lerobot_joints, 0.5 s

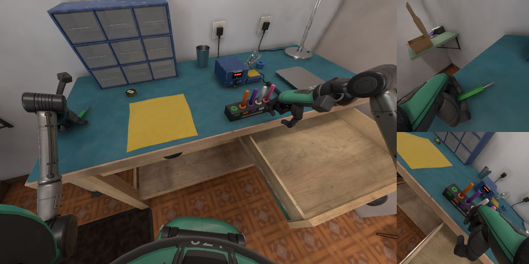R joints 27 46 -6 120 61 -86 -4, 479 -234 934, 0 0 -100, 82 58 0, 16, tips 18 25 107, 17 68 108, 6 43 74, -10 40 66, -21 39 59. L joints 12 25 23 114 -7 -96 73, 456 526 879, 35 0 -94, 0 -100 0, 9, tips 17 -30 106, 18 -64 107, 7 -44 74, -10 -40 66, -21 -39 60. Torso joints 230. Base. Head 5 44. Camera 141 7 1273, 61 6 -79, 9 -100 -1
{"right_j1.pos": 27.3, "right_j2.pos": 45.8, "right_j3.pos": -6.3, "right_j4.pos": 120.2, "right_j5.pos": 60.6, "right_j6.pos": -86.5, "right_j7.pos": -3.8, "right_grip.pos": 17, "right_thumb_x.pos": 17.5, "right_thumb_y.pos": 25.0, "right_thumb_z.pos": 106.6, "right_index_x.pos": 17.3, "right_index_y.pos": 68.5, "right_index_z.pos": 107.6, "right_middle_x.pos": 6.5, "right_middle_y.pos": 43.3, "right_middle_z.pos": 74.2, "right_ring_x.pos": -9.6, "right_ring_y.pos": 40.0, "right_ring_z.pos": 65.8, "right_little_x.pos": -20.9, "right_little_y.pos": 39.4, "right_little_z.pos": 59.1, "left_j1.pos": 12.4, "left_j2.pos": 24.6, "left_j3.pos": 23.1, "left_j4.pos": 113.6, "left_j5.pos": -7.1, "left_j6.pos": -96.0, "left_j7.pos": 73.3, "left_grip.pos": 9, "left_thumb_x.pos": 17.4, "left_thumb_y.pos": -29.8, "left_thumb_z.pos": 106.4, "left_index_x.pos": 17.6, "left_index_y.pos": -64.1, "left_index_z.pos": 107.5, "left_middle_x.pos": 6.6, "left_middle_y.pos": -43.6, "left_middle_z.pos": 74.2, "left_ring_x.pos": -9.9, "left_ring_y.pos": -40.1, "left_ring_z.pos": 65.7, "left_little_x.pos": -21.4, "left_little_y.pos": -39.2, "left_little_z.pos": 59.7, "t1.pos": 229.7, "forward.pos": 0.0, "left.pos": 0.0, "turn_left.pos": 0.0, "pan.pos": 5.0, "tilt.pos": 44.0}

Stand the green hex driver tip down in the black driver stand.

{"right_j1.pos": 27.4, "right_j2.pos": 45.8, "right_j3.pos": -6.3, "right_j4.pos": 120.2, "right_j5.pos": 60.6, "right_j6.pos": -86.5, "right_j7.pos": -3.8, "right_grip.pos": 16, "right_thumb_x.pos": 17.5, "right_thumb_y.pos": 25.0, "right_thumb_z.pos": 106.6, "right_index_x.pos": 17.3, "right_index_y.pos": 68.0, "right_index_z.pos": 107.5, "right_middle_x.pos": 6.5, "right_middle_y.pos": 43.3, "right_middle_z.pos": 74.3, "right_ring_x.pos": -9.7, "right_ring_y.pos": 40.5, "right_ring_z.pos": 65.7, "right_little_x.pos": -20.6, "right_little_y.pos": 39.4, "right_little_z.pos": 59.1, "left_j1.pos": 12.4, "left_j2.pos": 24.6, "left_j3.pos": 23.1, "left_j4.pos": 113.6, "left_j5.pos": -7.1, "left_j6.pos": -95.9, "left_j7.pos": 73.3, "left_grip.pos": 2, "left_thumb_x.pos": 17.4, "left_thumb_y.pos": -32.7, "left_thumb_z.pos": 106.5, "left_index_x.pos": 18.7, "left_index_y.pos": -57.0, "left_index_z.pos": 107.3, "left_middle_x.pos": 6.6, "left_middle_y.pos": -43.6, "left_middle_z.pos": 74.3, "left_ring_x.pos": -10.0, "left_ring_y.pos": -40.1, "left_ring_z.pos": 65.8, "left_little_x.pos": -21.2, "left_little_y.pos": -39.2, "left_little_z.pos": 59.7, "t1.pos": 229.7, "forward.pos": 0.0, "left.pos": 0.1, "turn_left.pos": 0.0, "pan.pos": 5.0, "tilt.pos": 44.0}
